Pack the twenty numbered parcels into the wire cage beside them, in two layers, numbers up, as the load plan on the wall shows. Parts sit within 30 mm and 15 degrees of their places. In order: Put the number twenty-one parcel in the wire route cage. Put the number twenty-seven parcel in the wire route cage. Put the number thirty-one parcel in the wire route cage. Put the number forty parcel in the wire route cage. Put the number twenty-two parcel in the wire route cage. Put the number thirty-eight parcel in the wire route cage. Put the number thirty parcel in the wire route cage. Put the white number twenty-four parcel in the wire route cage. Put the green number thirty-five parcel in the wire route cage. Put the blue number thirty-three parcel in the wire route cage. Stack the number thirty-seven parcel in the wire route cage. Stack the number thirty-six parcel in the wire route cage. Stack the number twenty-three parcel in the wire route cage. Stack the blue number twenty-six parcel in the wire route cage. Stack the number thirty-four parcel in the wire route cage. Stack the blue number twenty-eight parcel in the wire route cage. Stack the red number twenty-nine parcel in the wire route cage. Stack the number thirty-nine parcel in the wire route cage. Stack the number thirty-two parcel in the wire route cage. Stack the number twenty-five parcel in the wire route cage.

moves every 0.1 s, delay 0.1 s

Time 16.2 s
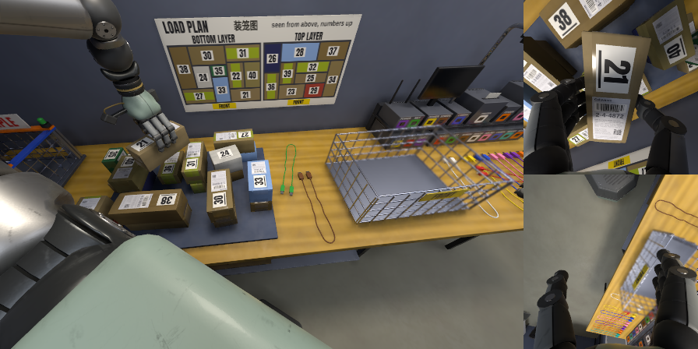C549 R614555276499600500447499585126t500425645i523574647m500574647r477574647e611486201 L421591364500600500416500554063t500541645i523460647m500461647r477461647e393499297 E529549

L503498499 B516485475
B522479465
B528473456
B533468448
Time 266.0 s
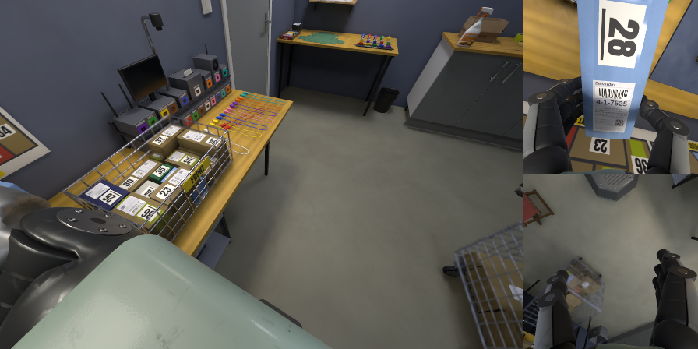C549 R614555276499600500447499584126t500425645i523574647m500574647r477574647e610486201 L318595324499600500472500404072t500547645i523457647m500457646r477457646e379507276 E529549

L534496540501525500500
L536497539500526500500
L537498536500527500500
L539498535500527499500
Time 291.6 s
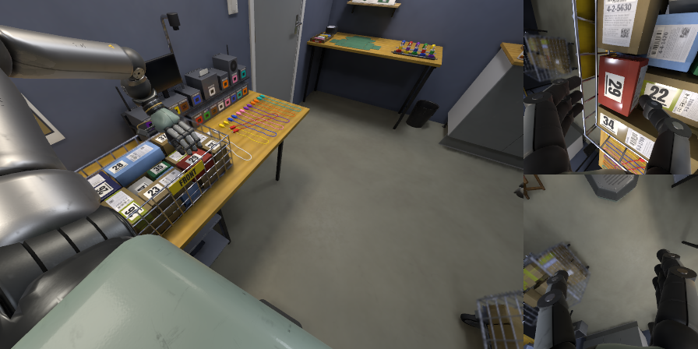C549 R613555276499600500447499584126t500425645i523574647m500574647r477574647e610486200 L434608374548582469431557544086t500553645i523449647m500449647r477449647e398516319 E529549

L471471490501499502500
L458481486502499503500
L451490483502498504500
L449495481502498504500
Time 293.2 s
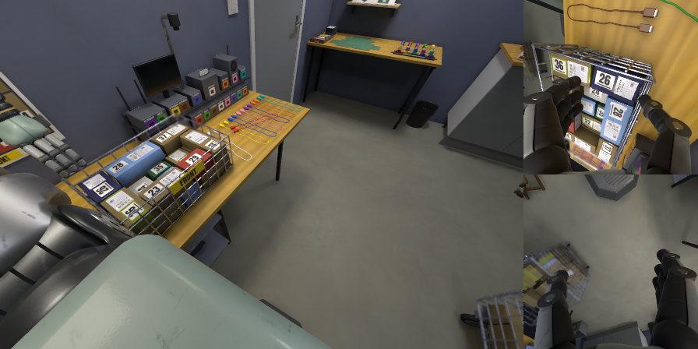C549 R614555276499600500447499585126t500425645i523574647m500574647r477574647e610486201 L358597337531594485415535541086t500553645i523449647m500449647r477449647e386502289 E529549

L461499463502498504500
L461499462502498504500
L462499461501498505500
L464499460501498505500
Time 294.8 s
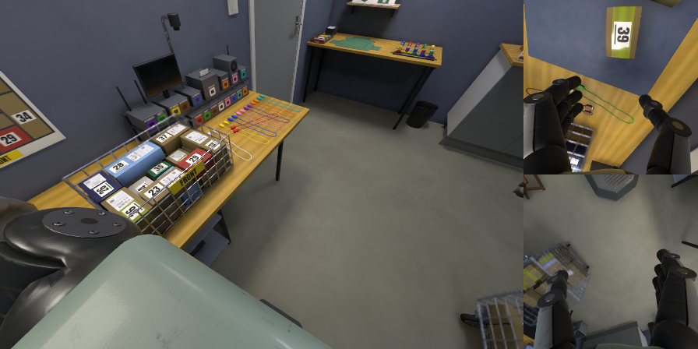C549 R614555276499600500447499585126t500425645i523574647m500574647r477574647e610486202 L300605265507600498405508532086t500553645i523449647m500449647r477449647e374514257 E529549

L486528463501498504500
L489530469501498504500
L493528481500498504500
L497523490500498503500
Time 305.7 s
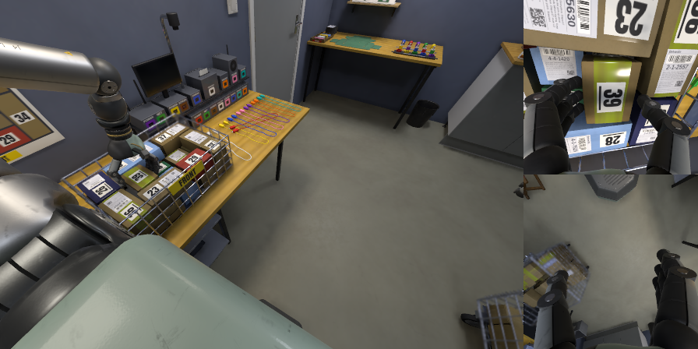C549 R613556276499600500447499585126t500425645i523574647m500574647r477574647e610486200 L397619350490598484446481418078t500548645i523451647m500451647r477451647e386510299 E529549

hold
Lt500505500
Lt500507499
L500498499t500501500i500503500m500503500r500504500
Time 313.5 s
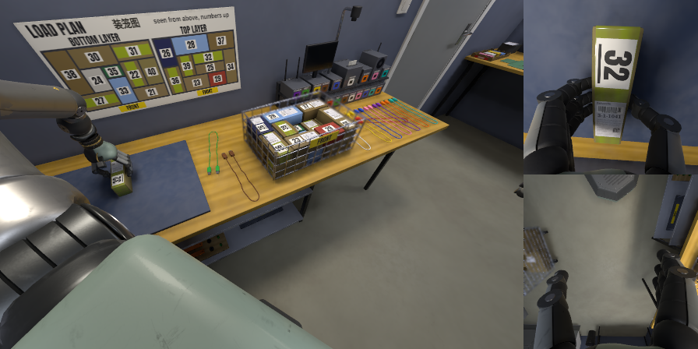C549 R614555276499600500447499584126t500425645i523574647m500574647r477574647e610486201 L358639373500600500412500453044t500531644i523469646m500470646r477470647e383528309 E529549

L507456502500510500500
L513453505500514500500
L518454508500517500500e519468502
L523456512500519500500
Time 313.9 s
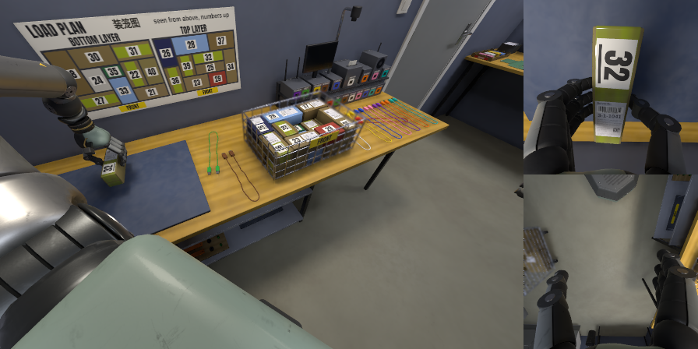C549 R614555276499600500447499585126t500425645i523574647m500574647r477574647e610486201 L362620376500600500405500469044t500531644i523470646m500470646r477470647e389514308 E529549

L527461514500519500500
L531465516500518500500
L535469518500518500500
L537474519500518500500
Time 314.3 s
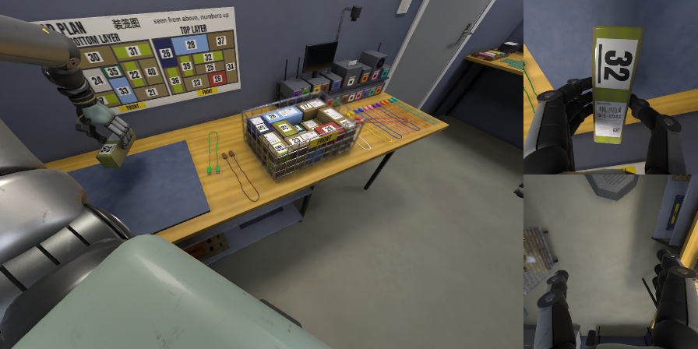C549 R614555276499600500447499585126t500425645i523574647m500574647r477574647e610486201 L375604383500600500400500497044t500531644i523470646m500470646r477470647e399505311 E529549

L539477521500519500500
L538483521500518500500
L538488520500517499500
L533493517500514499500
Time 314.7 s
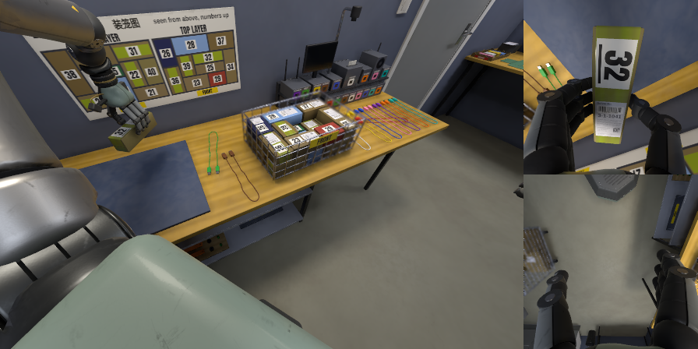C549 R614555276499600500447499585126t500425645i523574647m500574647r477574647e610486201 L391596392500600500403500525044t500531644i523470646m500470646r477470647e410500317 E529549

L526495514501511500500
L516497508501507500500
L507498502
hold
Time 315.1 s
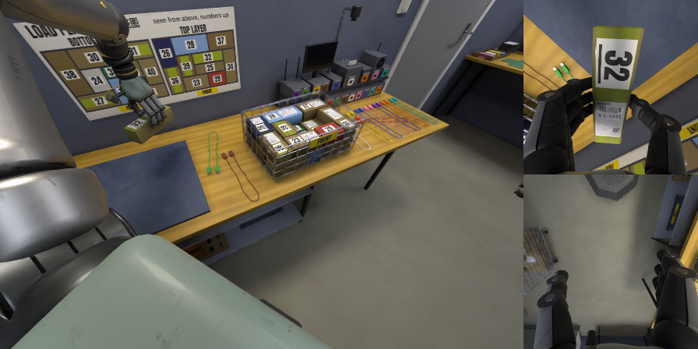C549 R613555276499600500447499585126t500425645i523574647m500574647r477574647e610486200 L401595398500600500408500539044t500531644i523470646m500470646r477470647e415500320 E529549

hold
hold
hold
hold
B502500494
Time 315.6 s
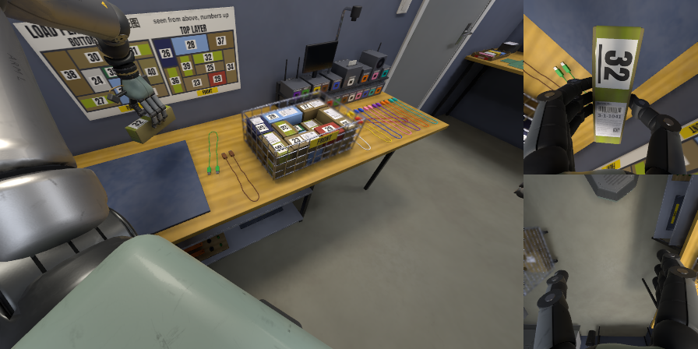C549 R613555276499600500447499584126t500425645i523574647m500574647r477574647e610486201 L401595398500600500408500539044t500531644i523470646m500470646r477470647e415500320 E529549

B505501483
B508502470
B511502458
B514502449
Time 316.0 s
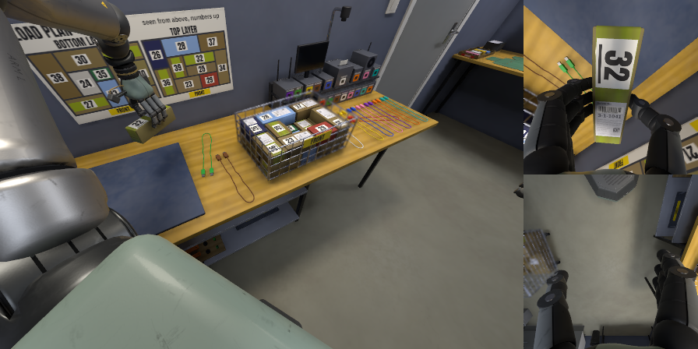C549 R614555276499600500447499585126t500425645i523574647m500574647r477574647e610486200 L401595398500600500408500539044t500531644i523470646m500470646r477470647e418500323 E529549

B517502441
B519502433
B520502427
B520503425
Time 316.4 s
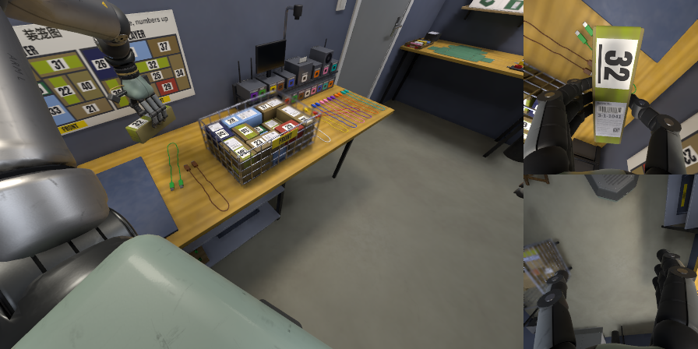C549 R614555276499600500447499585126t500425645i523574647m500574647r477574647e610486198 L401595398500600500408500539044t500531644i523470646m500470646r477470647e419500323 E529549

B521503424
B521503425
B520502430
B518502434
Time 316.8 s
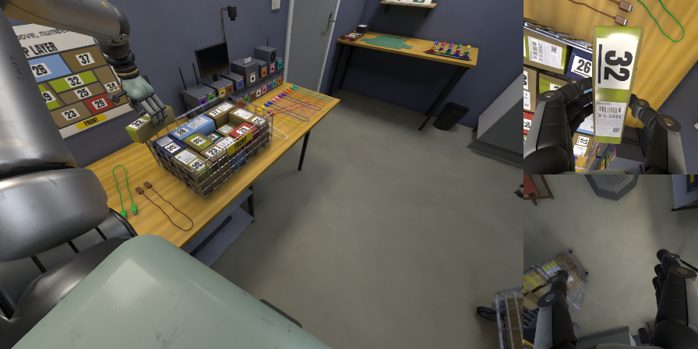C549 R613555276499600500447499585126t500425645i523574647m500574647r477574647e610486198 L401595398500600500408500539044t500531644i523470646m500470646r477470647e418500323 E529549

B516502441
B513502450
B510502462
B507501473
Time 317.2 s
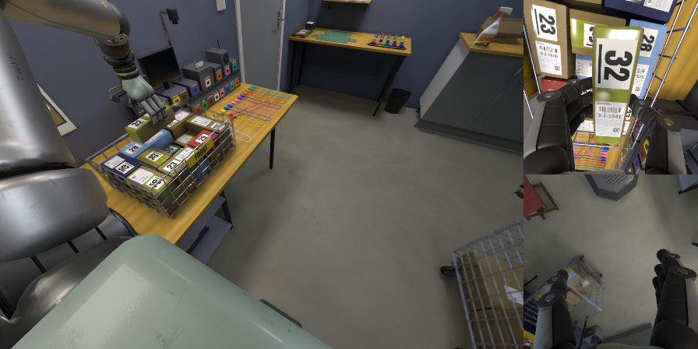C549 R613555276499600500447499585126t500425645i523574647m500574647r477574647e609486199 L401595397500600500408500539044t500531644i523470646m500470646r477470647e416500321 E529549

B504501485
hold
hold
hold
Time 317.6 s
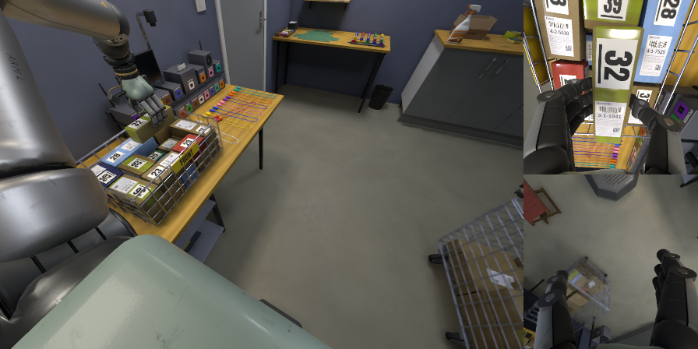C549 R613555276499600500447499584126t500425645i523574647m500574647r477574647e610486200 L401595398500600500408500539044t500531644i523470646m500470646r477470647e415500320 E529549

hold
hold
L502510499
L502522500500501499500
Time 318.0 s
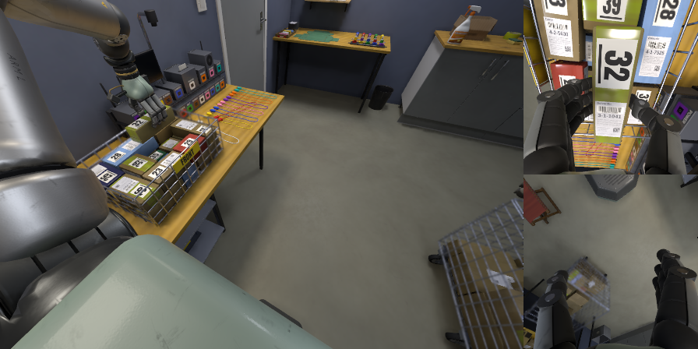C549 R613555276499600500447499584126t500425645i523574647m500574647r477574647e610486201 L401595398500600500408500539044t500531644i523470646m500470646r477470647e414501321 E529549

L501531500
L500535500
L500534498
L501529498
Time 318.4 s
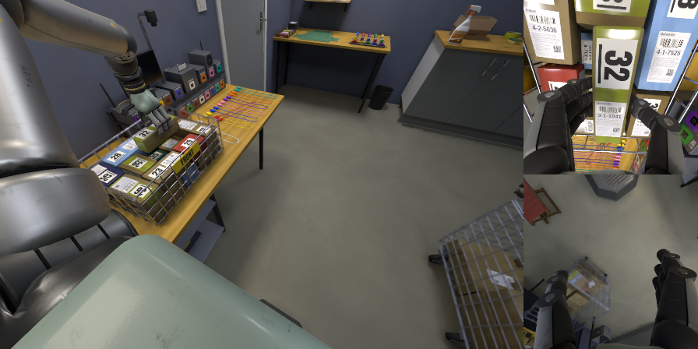C549 R613555276499600500447499584126t500425645i523574647m500574647r477574647e610486200 L402610398501600499408501539044t500531644i523470646m500470646r477470647e411508324 E529549

L501523498
L501518498
L501513499
L500509499
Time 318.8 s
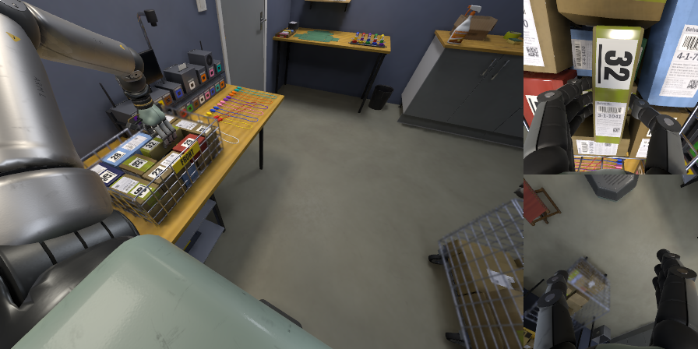C549 R613555276499600500447499584126t500425645i523574647m500574647r477574647e610486200 L402621398501600500408501540044t500531644i523470646m500470646r477470647e410513326 E529549

L500505498
hold
hold
hold
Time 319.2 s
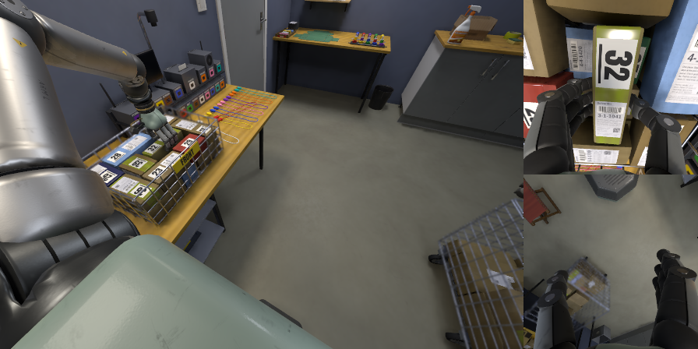C549 R613555276499600500447499585126t500425645i523574647m500574647r477574647e610486201 L402623398501600500408501539044t500531644i523470646m500470646r477470647e410514327 E529549

Lt500493499i500504500m500504499r500504499
Lt500499500i500500501m500500501r500500501
Lt500501500i500499500m500499500r500499500
Lm500499500r500499500
Lt500501499i500499499r500499499
Lt500501500i500499500m500499500r500499500
Lt500502500i500498500m500498500r500498500
hold
L500496499501500502500t500501500i500499500
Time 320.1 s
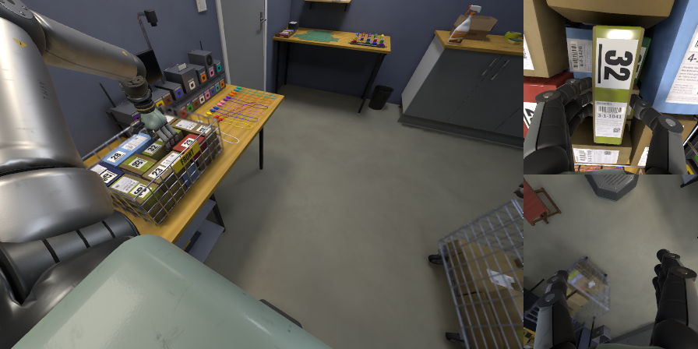C549 R613555276499600500447499585126t500425645i523574647m500574647r477574647e610486201 L402623398501600500408501539050t500535644i523467646m500467647r477467647e410514327 E529549

L500492499502500505500m500499500r500499500
L499490499504501509500r500499500
L497492500505501512500
L496494501506500513500
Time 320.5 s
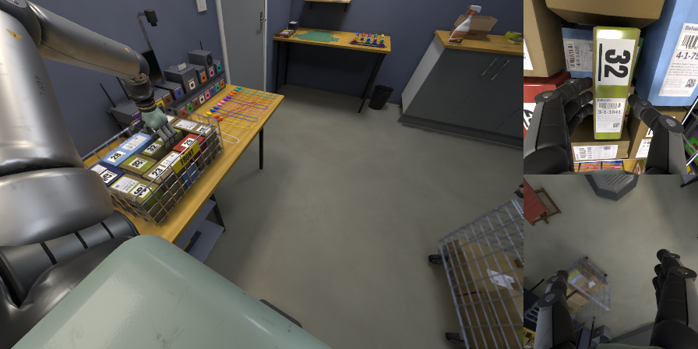C549 R613555276499600500447499584126t500425645i523574647m500574647r477574647e610486201 L401620399489599505409488540051t500535644i523466646m500466647r477466647e412510326 E529549

L495496501506499514500
L494496501505500511500e507497502
L493498502503500506500e500503502
L493499501e498505502
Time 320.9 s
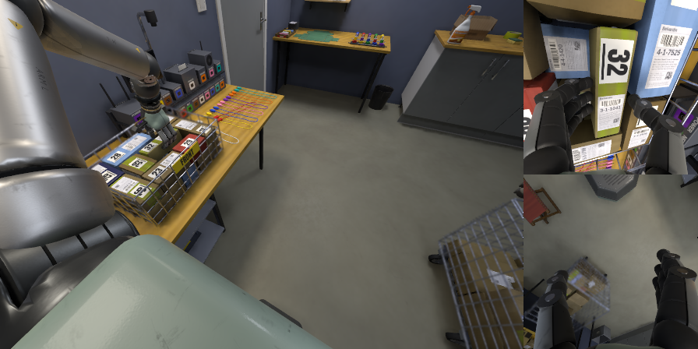C549 R613555276499600500447499584126t500425645i523574647m500574647r477574647e610486201 L397619400474596512412471538051t500535644i523466646m500466647r477466647e414508326 E529549

Le500503502
hold
hold
hold
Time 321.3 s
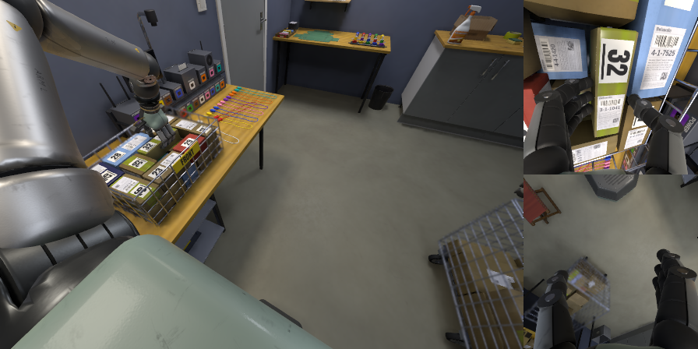C549 R613555276499600500447499585126t500425645i523574647m500574647r477574647e610486201 L397619400473596512412471538051t500535644i523466646m500466647r477466647e414508326 E529549

L503495497t500503500i500497500m500497500r500497500
L506491496
L507484496r500498500
L506478496
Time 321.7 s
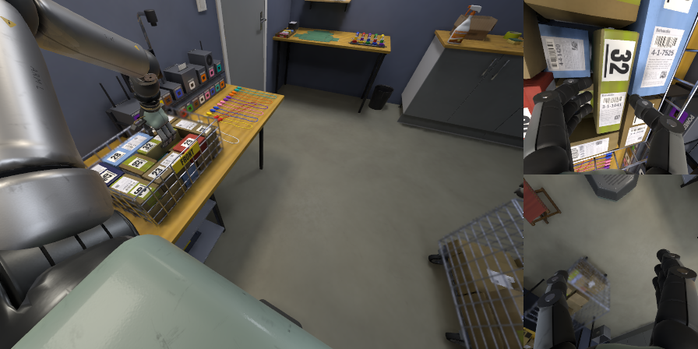C549 R613555276499600500447499585126t500425645i523574647m500574647r477574647e610486200 L399615399473596512412471538056t500537644i523464646m500464647r477464647e415506324 E529549

L499472494500502500500e493491489
L491468490499505500500e485490483
L480471482499511499500e480486474
L470476474499518498500
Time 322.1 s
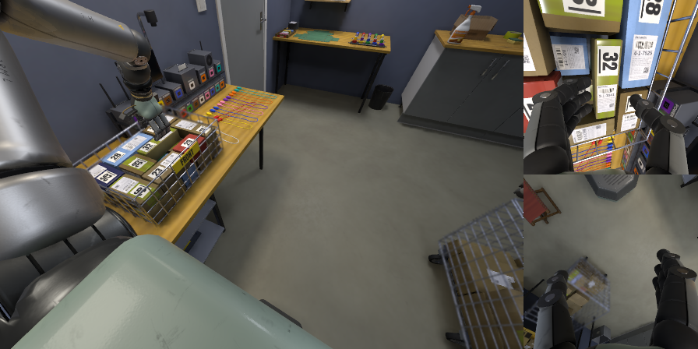C549 R613556276499600500447499585126t500425645i523574647m500574647r477574647e610486200 L395603395475596514416471546057t500538644i523464646m500463647r477464647e408500316 E529549

L464483469498522497500
L462487467497525497500
L461491467497526498500
L461494468497526498500
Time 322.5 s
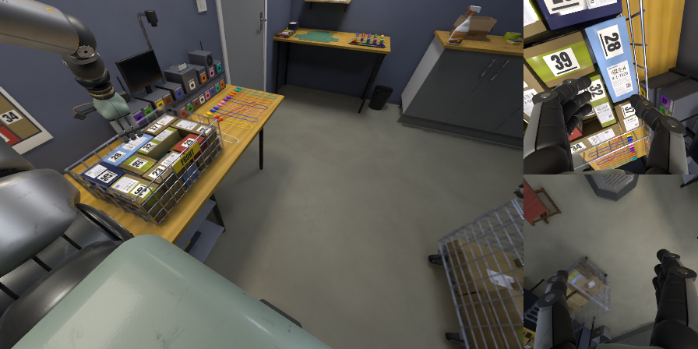C549 R614555276499600500447499585126t500425645i523574647m500574647r477574647e610486201 L379598382486597518437477574057t500538644i523464646m500463647r477464647e397496299 E529549

L461496467497527499500
L461497467497527499500
L461498467496527499500e499496488
L461498468496527500500
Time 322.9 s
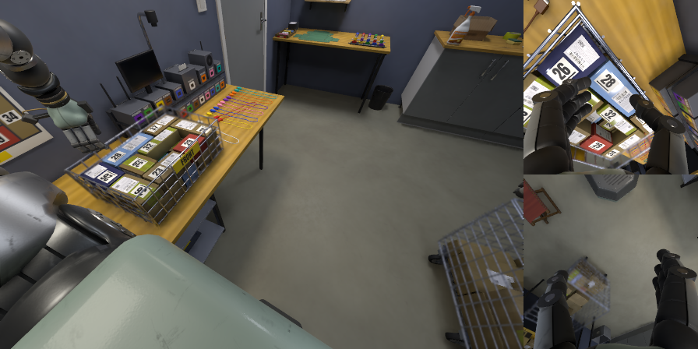C549 R614555276499600500447499584126t500425645i523574647m500574647r477574647e610486201 L361597368496599517472483595057t500538644i523464646m500463647r477464647e393494289 E529549

L461498468496527500500
L462499468496527500500
L462499468496527501500
L461499467496527501500
